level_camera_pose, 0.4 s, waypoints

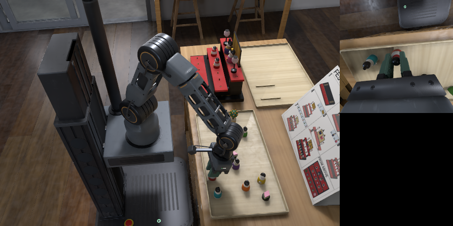R 101 910 590, -24 97 -3, -12 0 99, 18. Base. Camera 962, -4 72 70, 100 6 0
R525728398476597497488500599018 B500500500

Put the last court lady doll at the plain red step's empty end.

R526725399476597497485499599012
